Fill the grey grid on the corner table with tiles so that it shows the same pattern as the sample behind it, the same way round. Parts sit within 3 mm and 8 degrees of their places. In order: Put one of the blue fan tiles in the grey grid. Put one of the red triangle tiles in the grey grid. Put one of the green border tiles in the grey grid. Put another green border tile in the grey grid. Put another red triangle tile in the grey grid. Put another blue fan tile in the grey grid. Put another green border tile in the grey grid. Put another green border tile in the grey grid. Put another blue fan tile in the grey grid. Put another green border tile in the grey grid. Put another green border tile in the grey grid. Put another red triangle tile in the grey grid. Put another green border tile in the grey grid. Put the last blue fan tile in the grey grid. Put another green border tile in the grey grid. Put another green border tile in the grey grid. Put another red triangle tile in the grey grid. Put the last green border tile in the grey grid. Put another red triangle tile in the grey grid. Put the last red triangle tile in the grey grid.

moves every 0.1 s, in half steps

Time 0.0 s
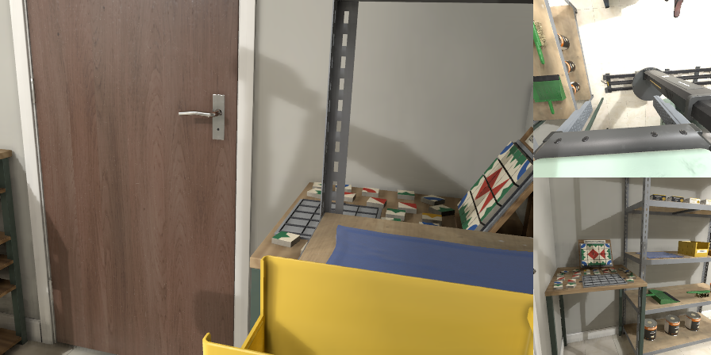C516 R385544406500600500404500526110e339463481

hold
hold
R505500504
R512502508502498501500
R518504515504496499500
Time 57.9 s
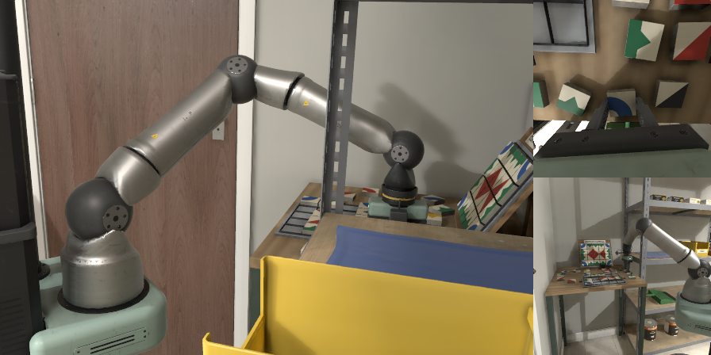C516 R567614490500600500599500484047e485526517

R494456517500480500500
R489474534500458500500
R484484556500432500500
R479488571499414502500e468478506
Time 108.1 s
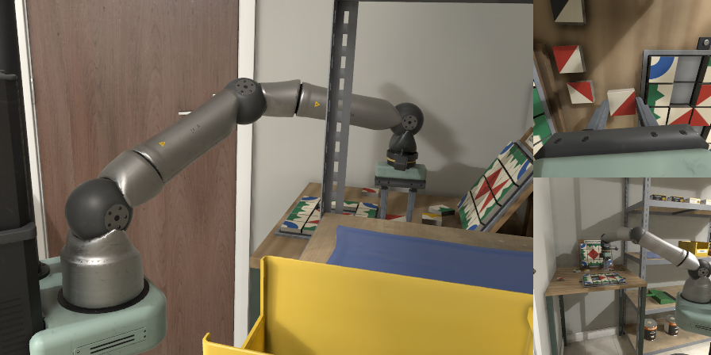C516 R577606534500600500401500513047e487538526

R446484573500406500500
R442490580500396500500e454472518
R442498580500394500500e458480520
R442508580500396500500e461482517
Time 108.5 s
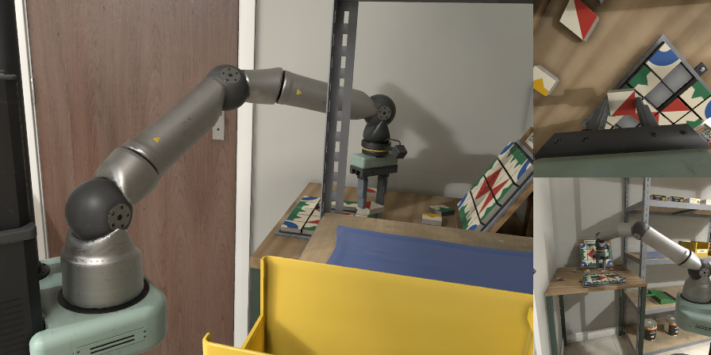C516 R565604550500600500419500441047e477532530

R443512578500400500500e466484514
R455514561500418500500
R470512541500444500500
R485506520500472500500
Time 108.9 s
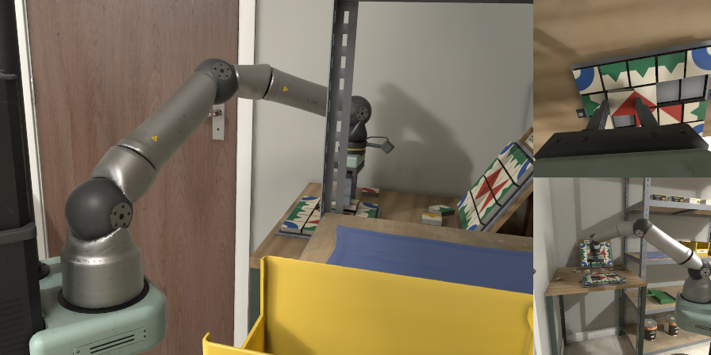C516 R555607564500600500469500405047e472529532

hold
hold
hold
R500512500
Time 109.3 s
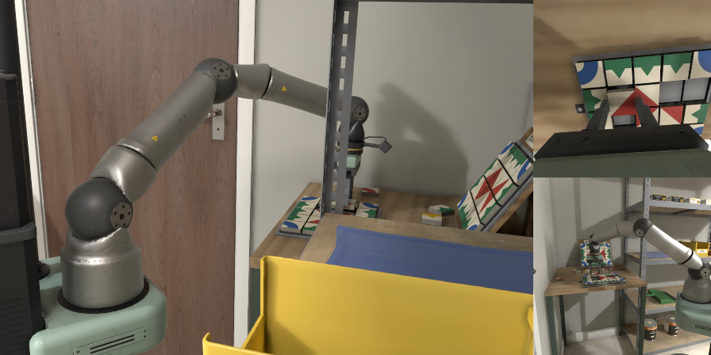C516 R554607565500600500472500404047e472529533

R502524501
R502524501
R501514498
R499508497
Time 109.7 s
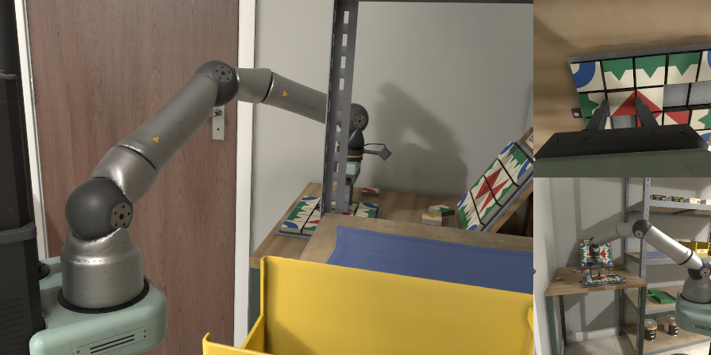C516 R554612565500600500472500404047e472531533

R500504500500500500514
R499502502500500500509
R500500500
hold
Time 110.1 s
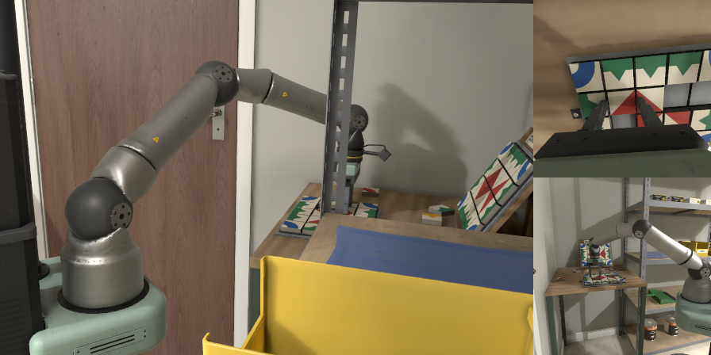C516 R554612565500600500472500404056e472531533

R500498500
R500484500
R504470501501500498500
R525474506503496491500e502502501
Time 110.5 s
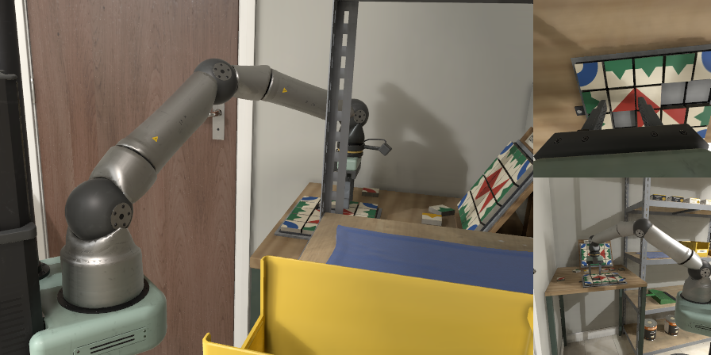C516 R555608565502600500472501404056e472530532

R553484518504492480500
R583488530506488468500
R607484533509486459500
R618486537509484454500
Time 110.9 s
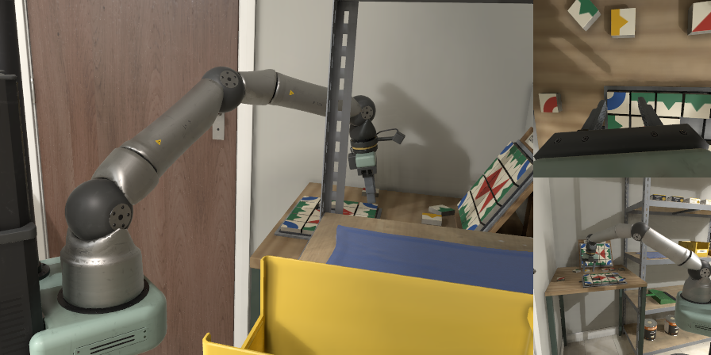C516 R575604571526596507483512402056e476534533

R620490540507484452500e530544510
R619496541506484451500e532556513
R620500540504484451500
R622504538504486451500
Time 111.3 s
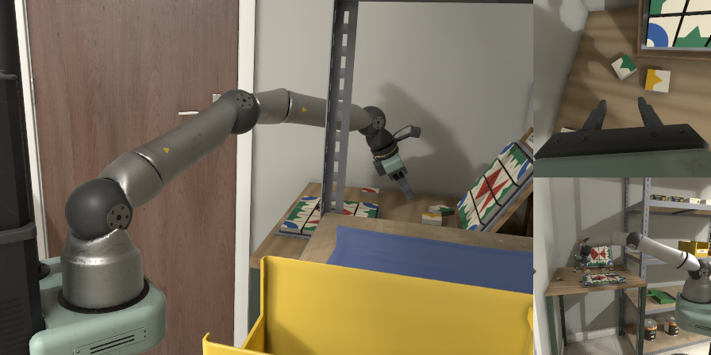C516 R601604580557581515501518402056e484546534

R616508538503488453500
R593510531502490461500
R563506521501492473500
R532502511501496485500
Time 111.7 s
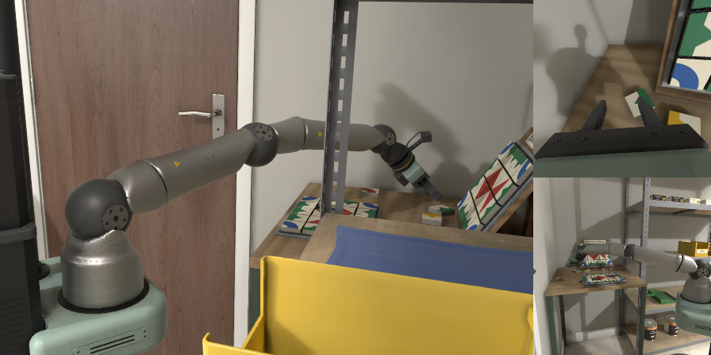C516 R619605586573565520511517402056e496564531

R511502506
hold
R500498500501500498500
R500500500
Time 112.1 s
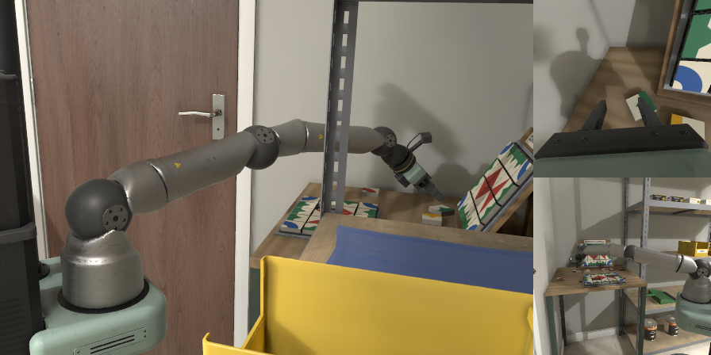C516 R619605586574564520512517402056e496565531

hold
R500502500
R500512500
R500524500
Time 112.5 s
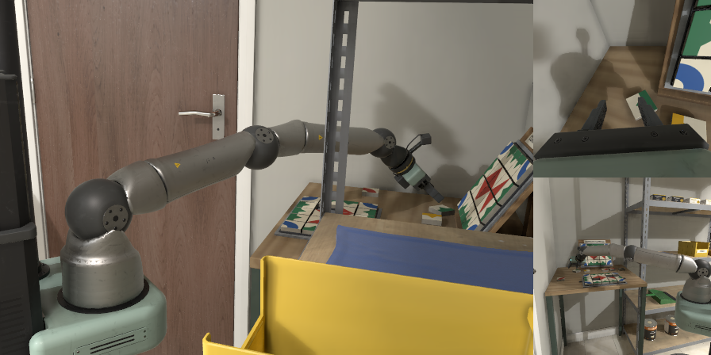C516 R619607586575564520512517402056e496565531

R500524500
R500516500
R500510500
R497506501499500502500
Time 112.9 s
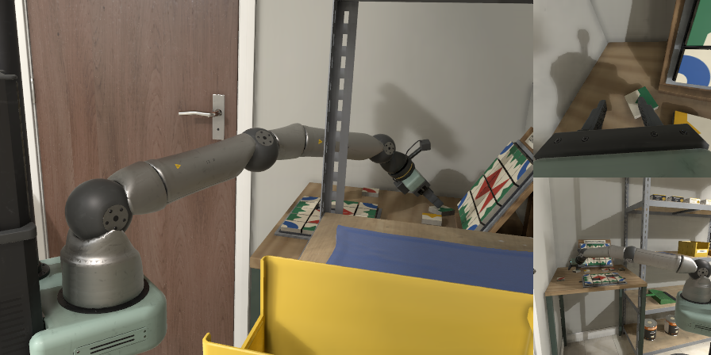C516 R619610586575563520512517402056e496567531

R487502502497500508500
R476504503496498513500
R459504503495496522500
R446506505492496529500
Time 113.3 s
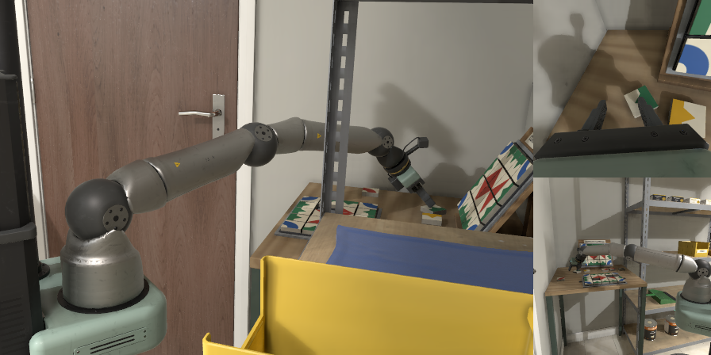C516 R612611587565573519512515402056e495564532

R439506507492496531500
R437506506492494529500
R435506506491494527500
R439506507492496525500
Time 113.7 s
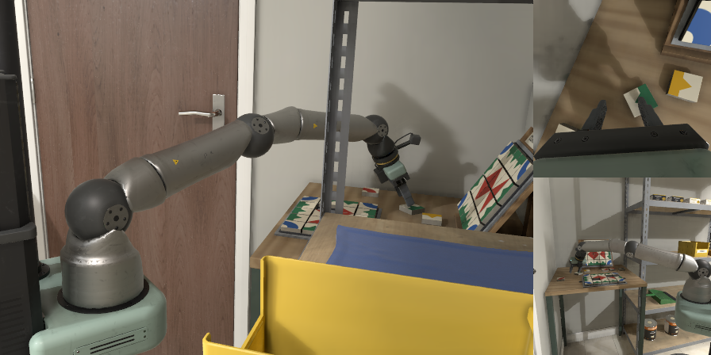C516 R600611588550585516513511401056e493559532

R452506505493496521500
R467504504496496513500
R482504503497498508500
R491500501
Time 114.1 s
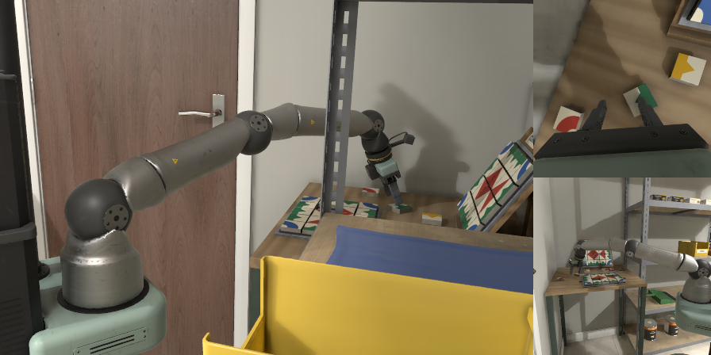C516 R591612589540591514515508401056e492557533

R498484499501502503500
R500468500504504501500
R503470497509520503500
R504486495518542508500
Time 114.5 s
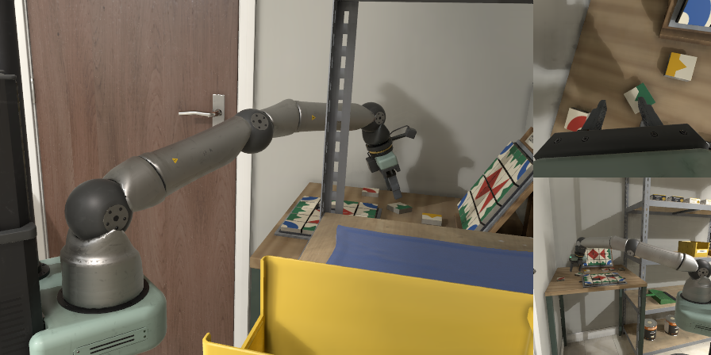C516 R591607589539591514503514401056e493556531

R503494492529568514500e504508499
R502490488537586516500
R501490490539594517500
R504492489539596517500
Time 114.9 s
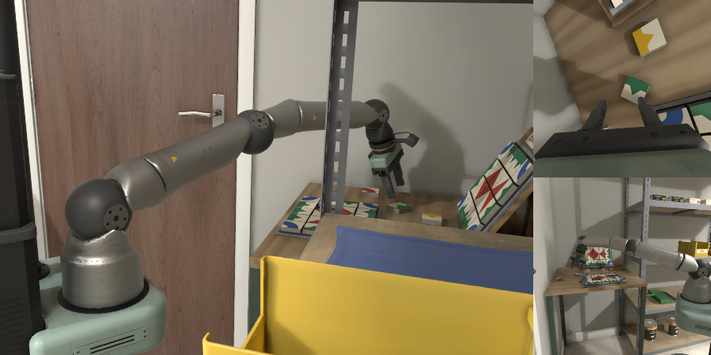C516 R592605587537592514448533421056e493557531

R501498490538598519500
R502500488538598519500
R502502488536596518500
R502502488536596518500
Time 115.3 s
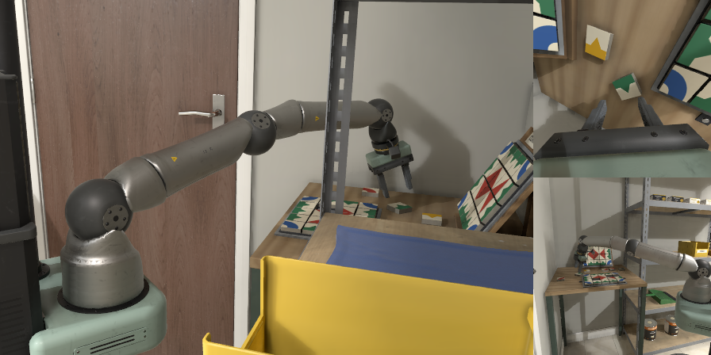C516 R592605584534593514406535499056e494557530

R502506488536598518500
R502508488536598518500
R502512488534598518500e501508504
R501512490534594518500e501510504
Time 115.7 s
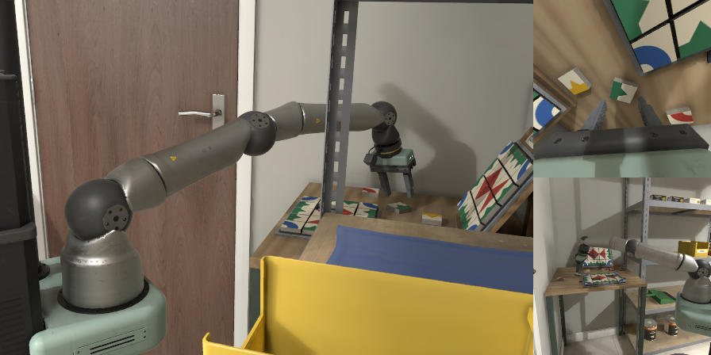C516 R593607581532594514430513571056e494557530

R500510494527574515500e501506503
R502504494518552510500
R501502498509528505500
hold
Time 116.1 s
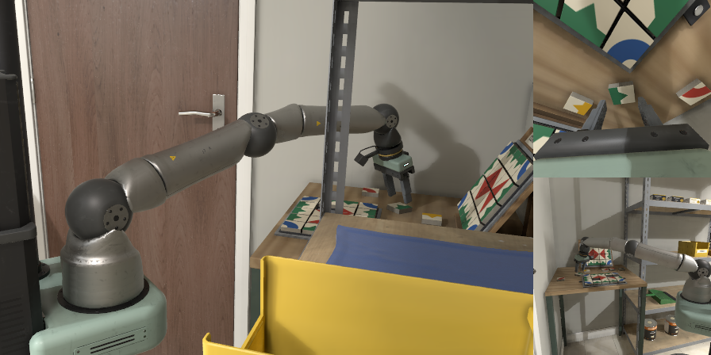C516 R593608580531594515457500590056e494558530

hold
R500500500
R500500500500498500500
R500500500500490500500
R499504502500484500500
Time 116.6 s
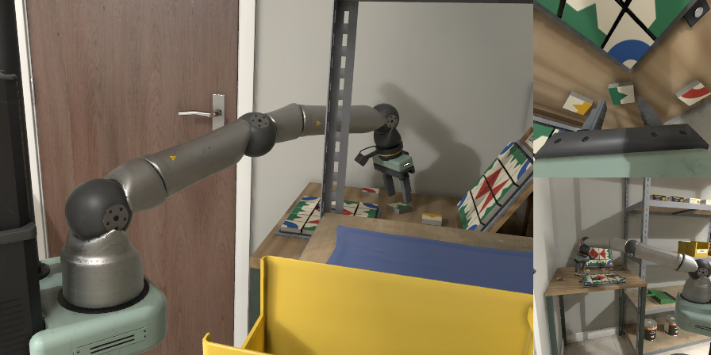C516 R593608580530594516454500589056e494558530

R499516502500488500500
R500530500
R500530500
R500520500
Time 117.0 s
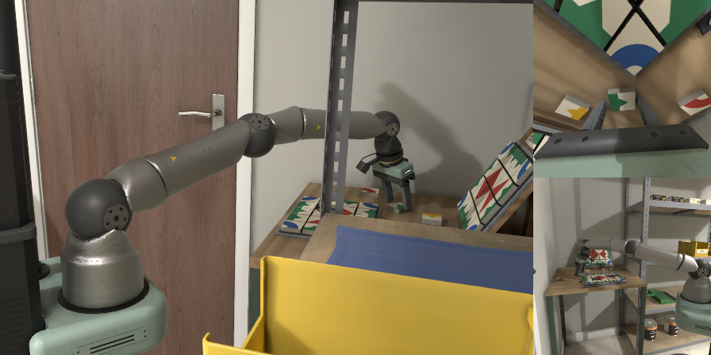C516 R593613581530594517450500586056e494559531

R500510500
R500506500500500500481
hold
hold
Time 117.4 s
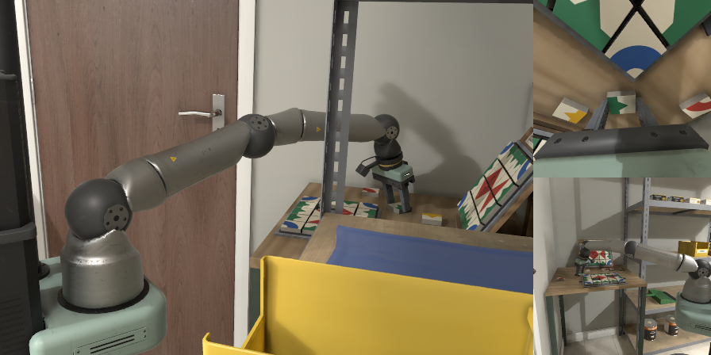C516 R593615581530594517450500586047e494559531

hold
R500496500
R500474500
R497452497
R482456479500508500500
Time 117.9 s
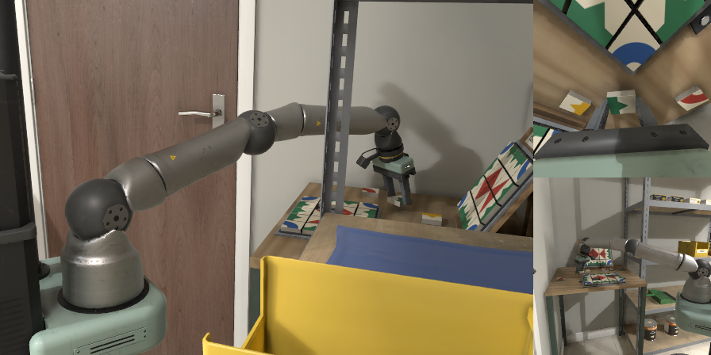C516 R592608580530594517450500587047e494557530

R461476460500518500500
R440484440500528500500e404418542
R428486424498534499500e398422536
R421488415497538501500e400428522
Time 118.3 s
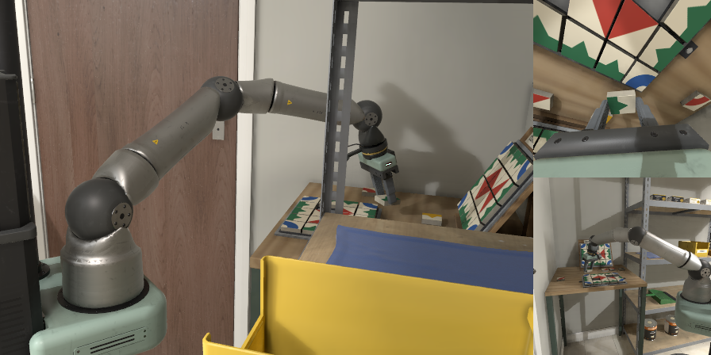C516 R579605566533594511470500596047e475539538

R413492406497540501500e401436514
R410498403497542501500e404446510
R408502402497544501500e410456506
R409508400499544502500e417464504
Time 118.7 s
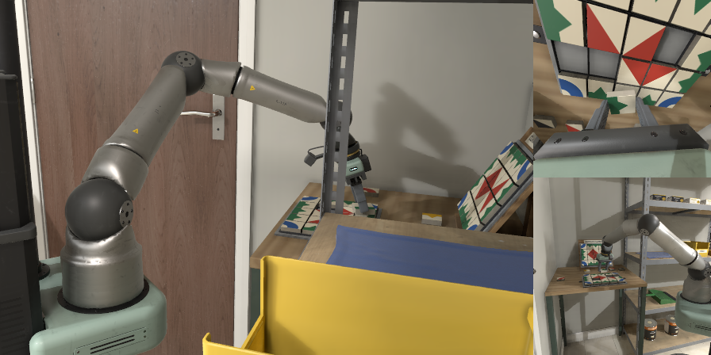C516 R561604547534594501498500600047e454526539

R408512402500542500500e421474503
R422512417498536499500
R442512439497528501500
R470508463499518502500
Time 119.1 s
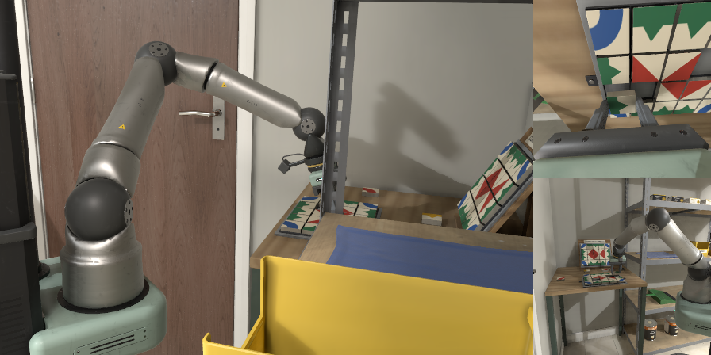C516 R544607529533594492524500597047e440522539

R489504484
hold
hold
R501500503
R501512503
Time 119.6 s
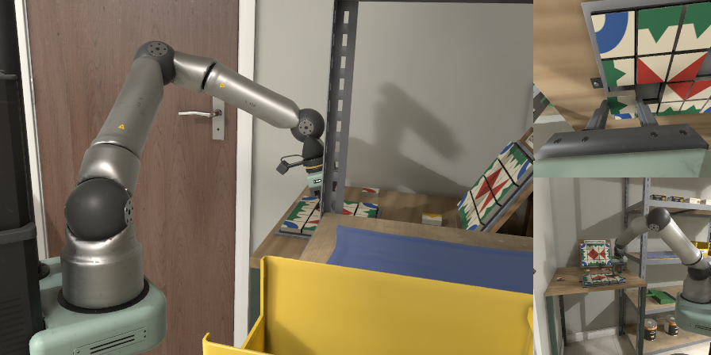C516 R543608527533594491528500596047e439522539

R500526500
R500526500
R500518500
R500510500
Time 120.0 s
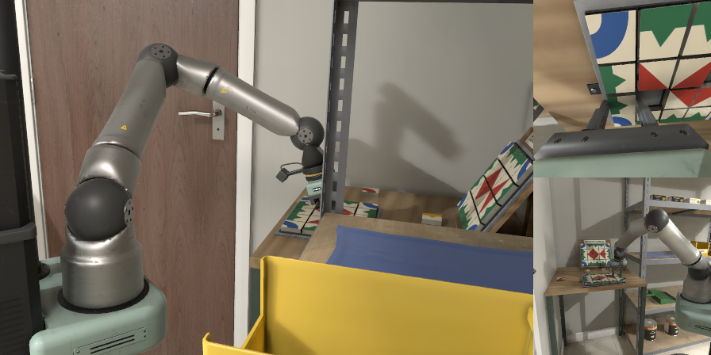C516 R543613527533594491527500596047e440523540

R500504500500500500514
R500502500500500500509
hold
hold
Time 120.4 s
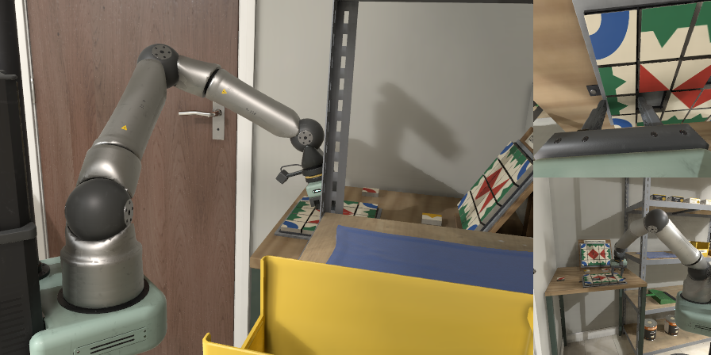C516 R543613527533594491527500596056e441523540

R500496500
R500478500
R504462499
R526468498501498504500e522502497
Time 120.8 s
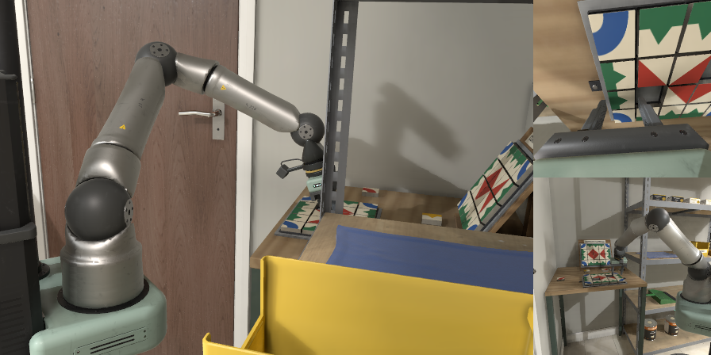C516 R543609527533594491528500596056e440522539

R556484497501498509500
R592490495503498516500
R616490492506498521500
R627496491507498523500
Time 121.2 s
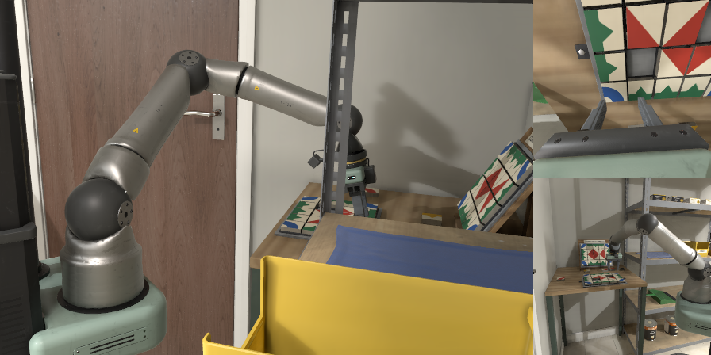C516 R562606526522597493526501597056e461527537

R625500493508496521500e653568452
R612506493507496517500
R595514493506498515500
R584514494506498515500
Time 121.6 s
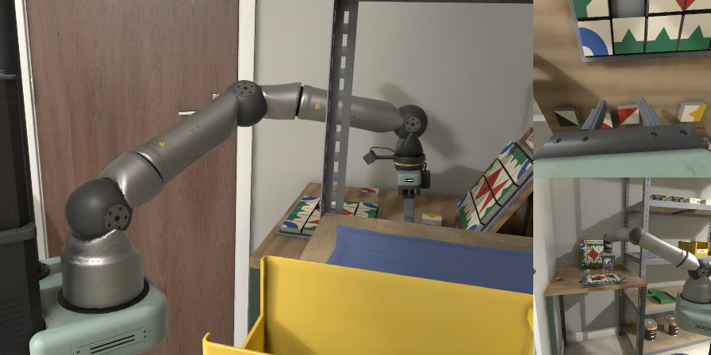C516 R586607525507600497524501597056e492542524

R571512496504498512500
R556510497504498508500
R532508500503498503500
R513506500
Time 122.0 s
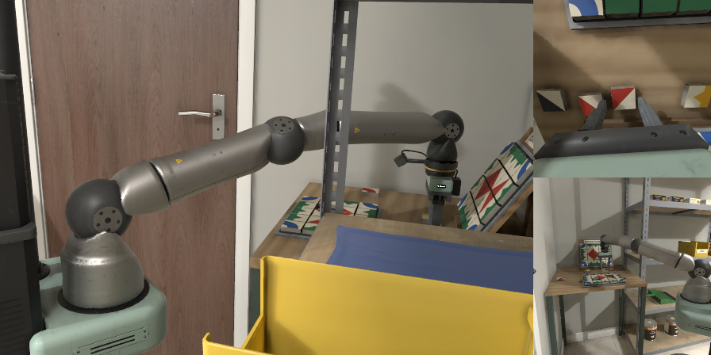C516 R599609523500600499523501597056e509557508

R501500504502500501500
hold
hold
R501512503
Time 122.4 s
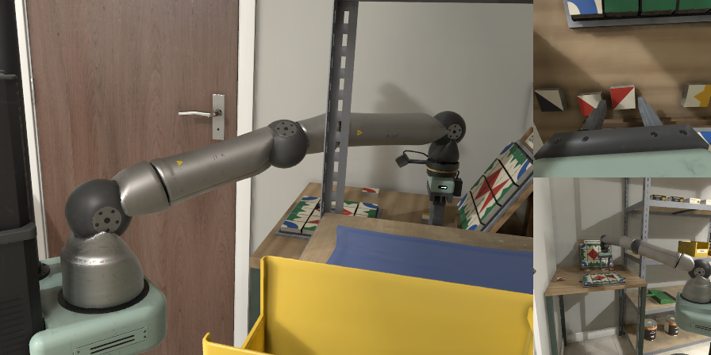C516 R599609524500600500523500597056e510558507

R502524501
R502524501
R500514500
R500510500
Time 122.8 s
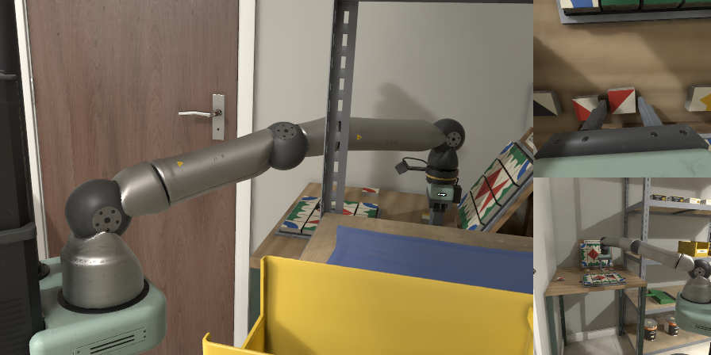C516 R599613524500600500523500597056e510559508

R500504500500500500481
hold
hold
hold
R500496500
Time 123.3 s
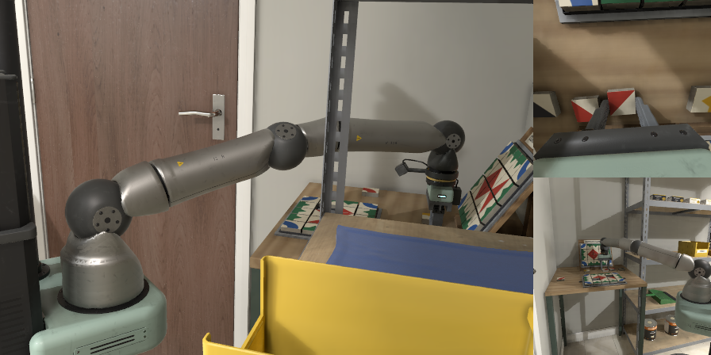C516 R599614524500600500523500597047e510559508

R500474500
R496452501
R475456506
R450472517500502500500
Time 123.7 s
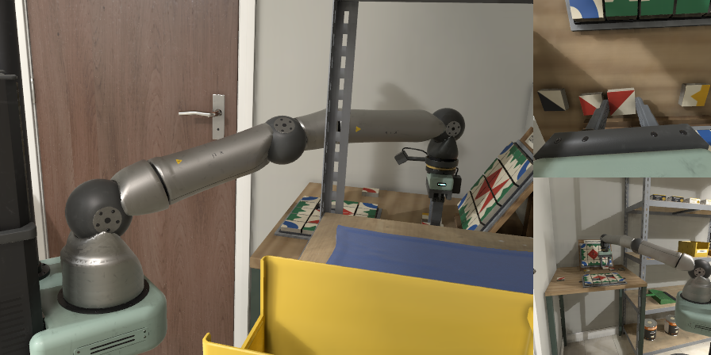C516 R597607524500600500523500597047e508554510

R422482527e410428588
R400486530500502500500
R388490534500504500500
R381496534497504501500
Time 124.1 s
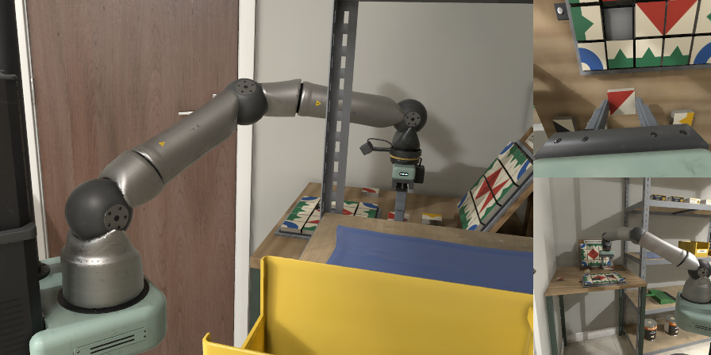C516 R576604531501600501525499597047e486537527

R381506536e391448550
R383512535499502502500e394458541
R404514529499504502500
R432512522
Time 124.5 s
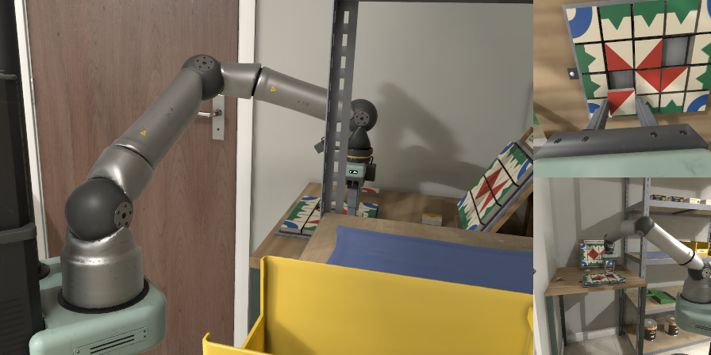C516 R552606538500600500527499596047e463527536

R465508511
R486504504
hold
hold
